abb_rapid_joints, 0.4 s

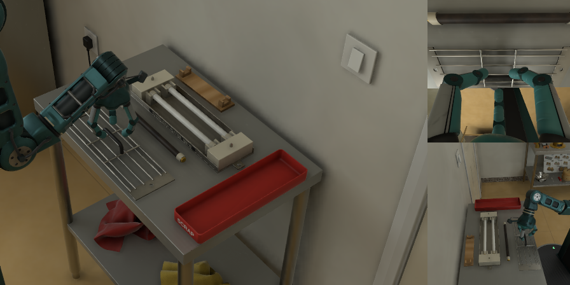R joints 19 -2 120 34 -95 129, 386 -40 66, -1 0 -100, -74 -67 1, 45, tips 0 -31 153, 26 15 153, -26 15 152. Torso joints 714. Base. Camera -585 -931 1228, 63 38 -68, 55 -83 4
MoveAbsJ [18.9,-2.2,120.0,34.2,-95.0,129.2], vmax, fine, tool0;
g_MoveTo 44.7;
Set_thumb [0.0,-31.0,152.8];
Set_index [26.5,15.3,152.6];
Set_middle [-26.4,15.2,152.4];
Set_torso [713.8];
Set_base [0.0,0.0,0.0];

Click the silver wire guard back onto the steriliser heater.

MoveAbsJ [18.9,-4.2,117.1,34.1,-90.8,126.2], vmax, fine, tool0;
Set_thumb [0.0,-31.1,152.8];
Set_index [26.8,15.3,152.5];
Set_middle [-25.6,14.9,152.7];
